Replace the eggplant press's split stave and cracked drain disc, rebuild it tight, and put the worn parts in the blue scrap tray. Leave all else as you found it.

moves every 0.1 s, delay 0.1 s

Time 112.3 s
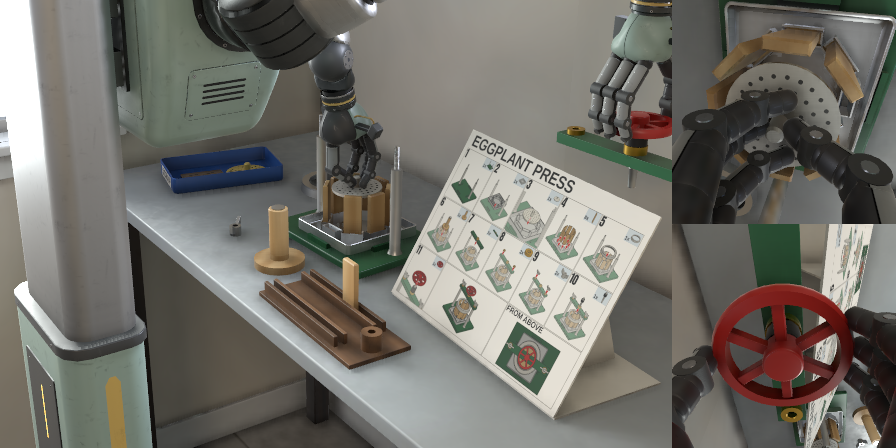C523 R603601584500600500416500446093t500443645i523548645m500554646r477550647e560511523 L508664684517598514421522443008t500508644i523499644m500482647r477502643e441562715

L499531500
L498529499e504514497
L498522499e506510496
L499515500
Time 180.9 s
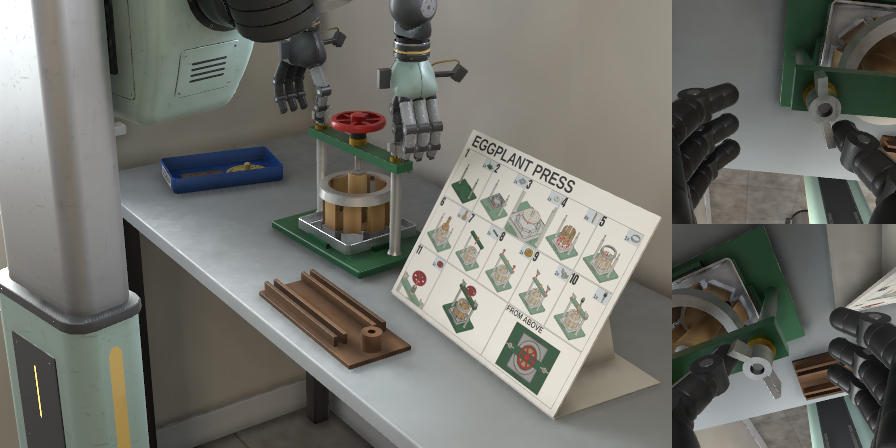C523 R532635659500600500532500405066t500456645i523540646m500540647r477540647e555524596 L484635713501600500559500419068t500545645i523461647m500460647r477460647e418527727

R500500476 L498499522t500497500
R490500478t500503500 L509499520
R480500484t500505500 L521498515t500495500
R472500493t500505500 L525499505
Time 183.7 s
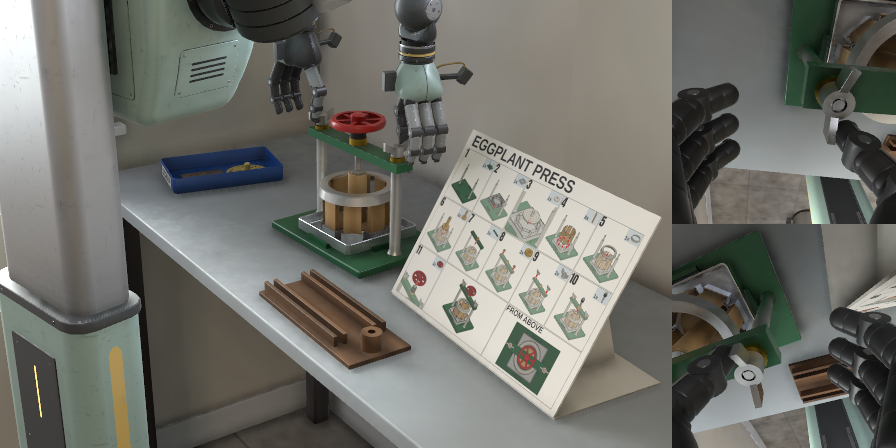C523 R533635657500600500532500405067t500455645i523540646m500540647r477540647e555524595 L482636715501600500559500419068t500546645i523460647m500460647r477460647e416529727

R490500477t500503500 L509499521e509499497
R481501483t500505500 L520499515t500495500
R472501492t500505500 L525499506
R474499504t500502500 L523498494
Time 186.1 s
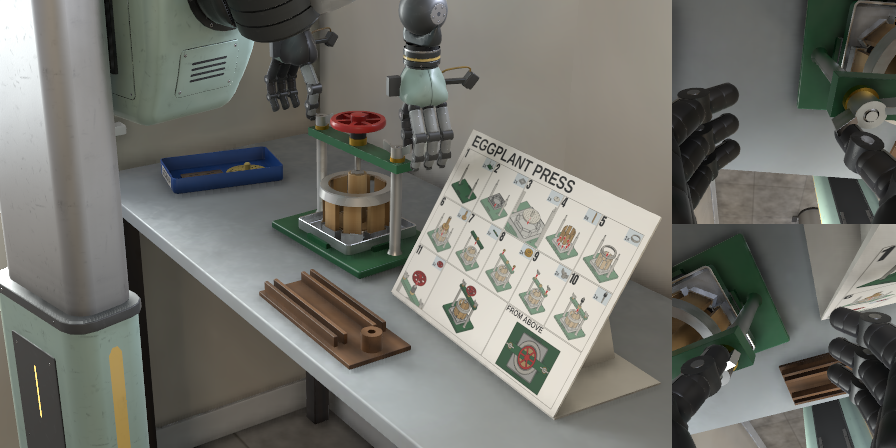C523 R534636652501600501531501405071t500451645i523540646m500540647r477540647e557524592 L481637719500600499557499418069t500546645i523460647m500460647r477460647e416529728

Rt500524498 Lt500484499
Rt500525497 Lt500483499
Rt500525497
Rt500526496 L501498504t500482498
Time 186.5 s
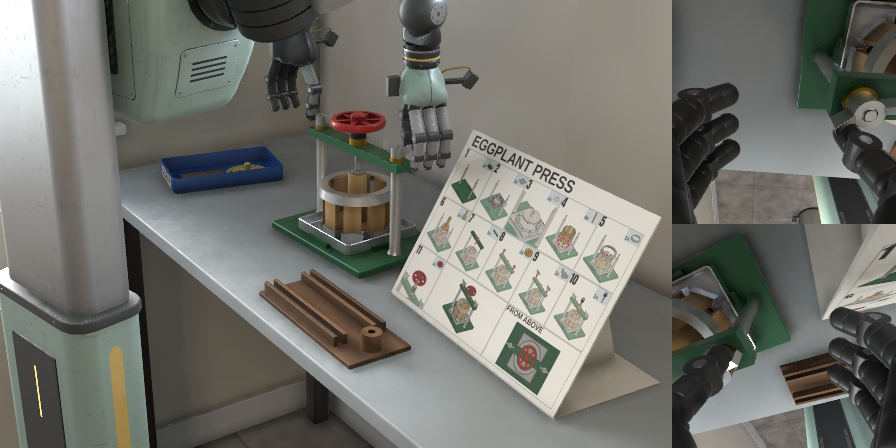C523 R534636652500600501530501405069t500453645i523540646m500540647r477540647e557524592 L481637719500600499557499418067t500545645i523460647m500460647r477460647e416529728

R499500497t500524496 L499498498
R502497502t500524496 L498496493t500482498
R502488501t500522496 L498487494
R499478497t500516497 L498477496m500501500
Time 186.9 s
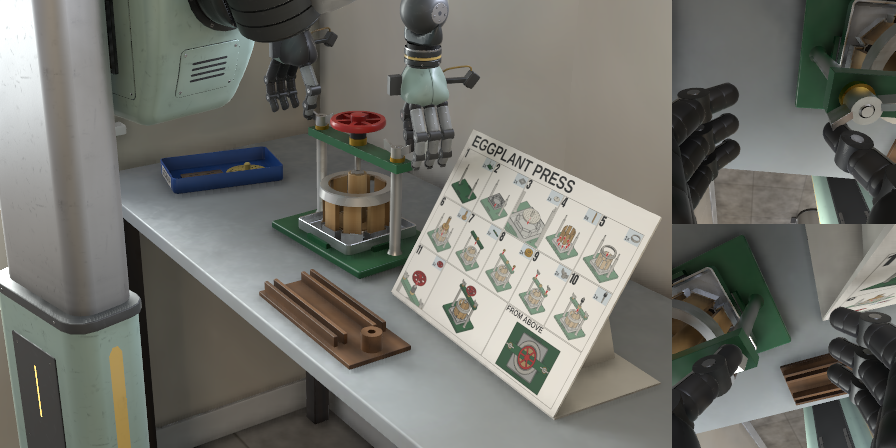C523 R535635654500600500531500405059t500463645i523540646m500540647r477540647e556524593 L481636717500600500558500418058t500535644i523460647m500460647r477460647e416528728

R495468492t500505499i500504500m500504500r500504500 L495467496t500502500i500496500m500497500r500497500
R493463489t500484503i500508500m500507500r500508500e495478486 L489462495t500515502i500493500m500494500r500493500e486479495
R488468480t500473503i500510500m500510500r500510500e497480480 L478467495t500523502i500490500m500490500r500490500
R483475471t500472502i500511500m500511500r500511500e500485475 L467475494t500523501i500489500m500489500r500489500
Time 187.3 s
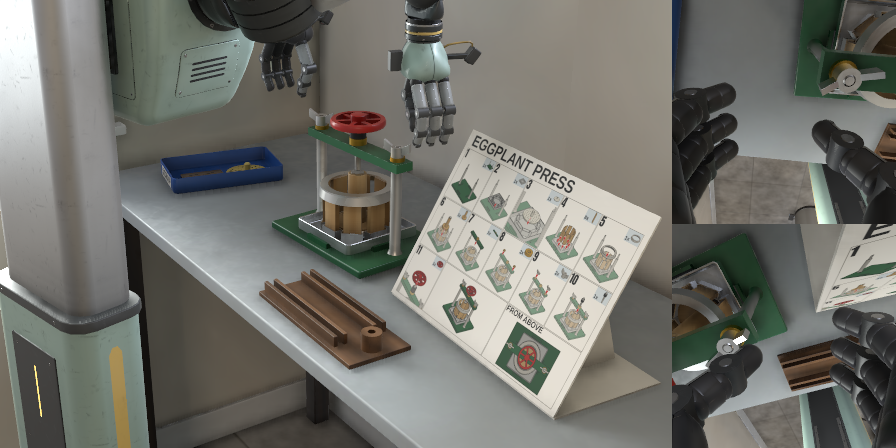C523 R534623651500600500532500405053t500473643i523543647m500543647r477543647e555516588 L479624716501600500559500419057t500532644i523457647m500457647r477457647e410522726

R483483470t500477500i500511500m500512500r500511500e501490477 L466483494t500520500i500489500m500488500r500489500
R487488475t500482500i500512500m500512500r500512500 L472488495t500516500i500489500m500489500r500489500
R493494485t500486500i500510500m500510500r500510500 L484494497t500514500i500490500m500490500r500490500
R498498495
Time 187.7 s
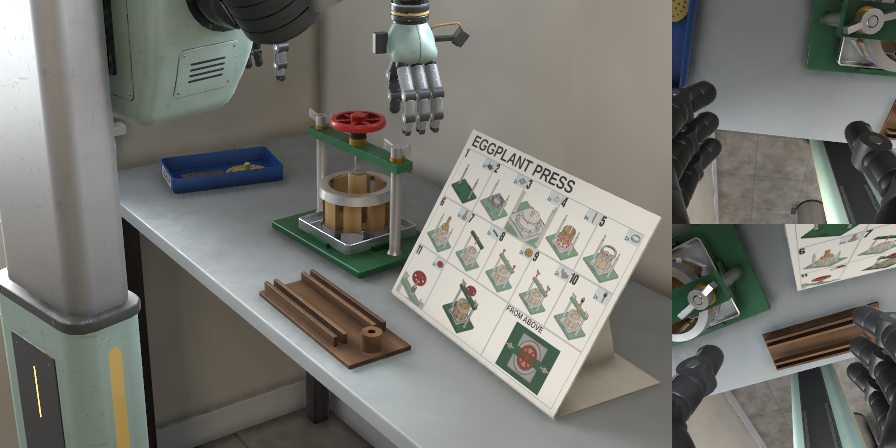C523 R527615639500600500532500405100t500442646i523559647m500559647r477559647e555511576 L464615714501600500559500419099t500558646i523442647m500442647r477442647e395518726

Rt500495499 Lt500505499m500497499
Rt500498499m500501499 L501500499
hold
Lt500501500
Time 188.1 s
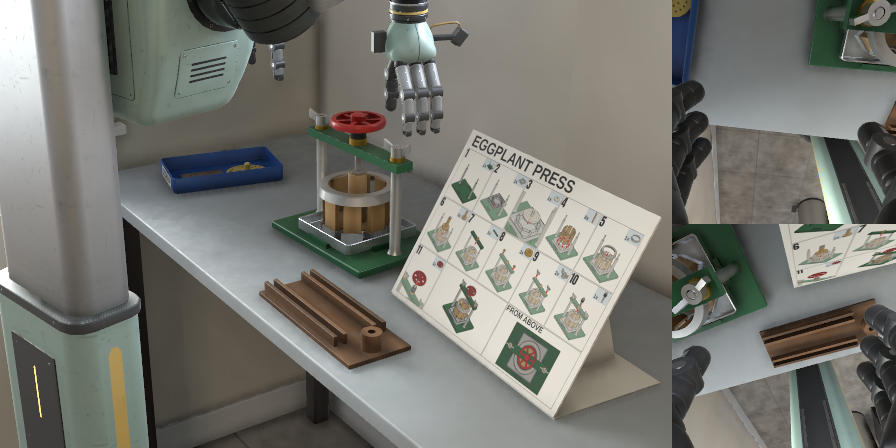C523 R527615639500600500532500405109t500436645i523563647m500563647r477563647e555511577 L465615714500600500559500419109t500564645i523438647m500438647r477437647e395518726

R498499498
R498500498 L499499498
hold
hold
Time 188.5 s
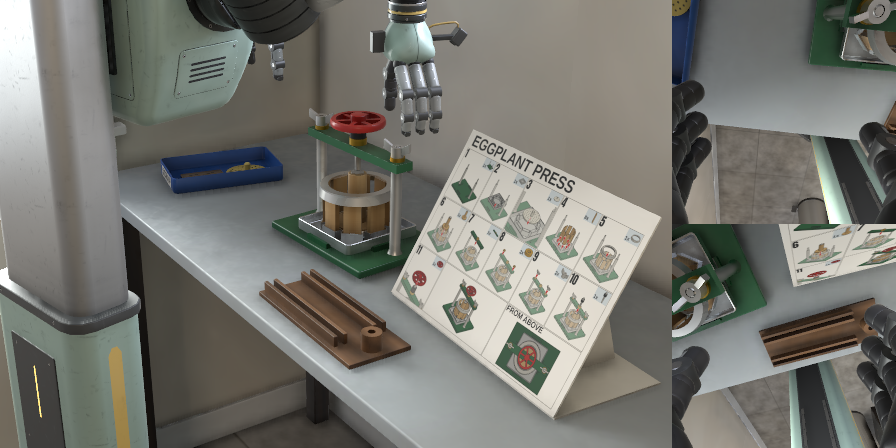C523 R527615638500600500532500405110t500436645i523563647m500563646r477563647e555511577 L464615714500600500559500419110t500565645i523438647m500437646r477437647e395518726

hold
hold
L499499498
hold
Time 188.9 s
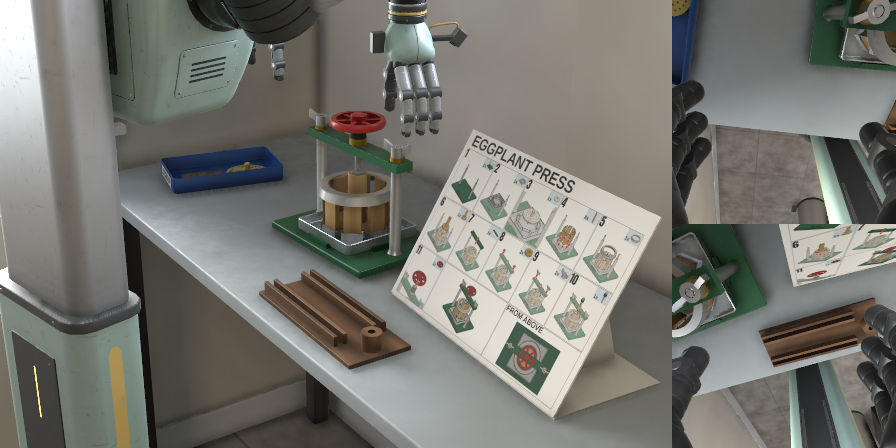C523 R527615638500600500532500405110t500435645i523563647m500563646r477563647e555511577 L464615713500600500559500419110t500565645i523438647m500437646r477437647e395518726

hold
hold
hold
hold
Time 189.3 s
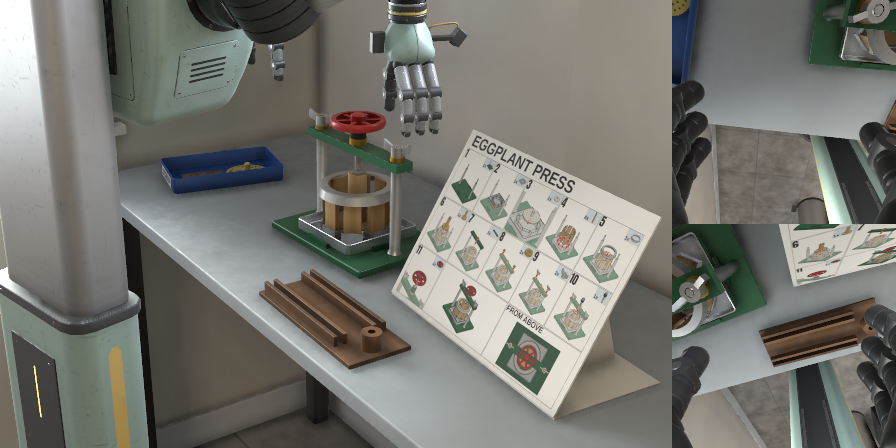C523 R527615638500600500532500405110t500435645i523563647m500563646r477563647e555511577 L464615713500600500559500419110t500565645i523438647m500437646r477437647e395518726

hold
hold
hold
hold
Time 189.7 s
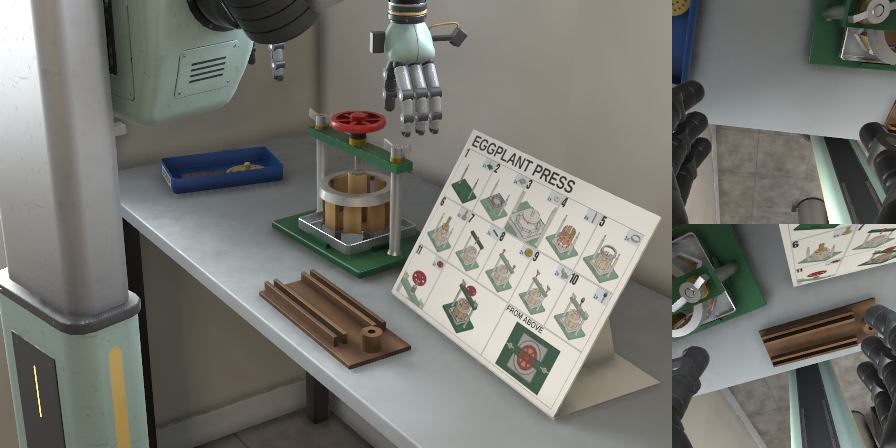C523 R527615638500600500532500405110t500435645i523563647m500563646r477563647e555511577 L464615713500600500559500419110t500565645i523438647m500437646r477437647e395518726

done
